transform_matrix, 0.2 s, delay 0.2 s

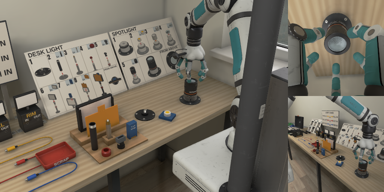R 582 -221 126, -1 0 -100, 57 -82 -1, 76, tips 0 -46 147, 43 -14 147, 27 38 146, -27 38 147, -44 -14 147. Base. Camera -423 683 753, 74 -47 -48, -55 -84 -2
matrix: 0.819 0.573 -0.008 0.582 0.573 -0.819 0.003 -0.221 -0.005 -0.007 -1.000 0.126; gripper: 0.076; thumb: 0.000 -0.046 0.147; index: 0.043 -0.014 0.147; middle: 0.027 0.038 0.146; ring: -0.027 0.038 0.147; little: -0.044 -0.014 0.147
base: 0.000 0.000 0.000

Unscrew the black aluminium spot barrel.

matrix: 0.820 0.573 -0.006 0.585 0.573 -0.820 0.003 -0.219 -0.004 -0.006 -1.000 0.091; gripper: 0.072; thumb: 0.000 -0.044 0.147; index: 0.042 -0.014 0.147; middle: 0.026 0.036 0.146; ring: -0.026 0.035 0.147; little: -0.041 -0.013 0.147
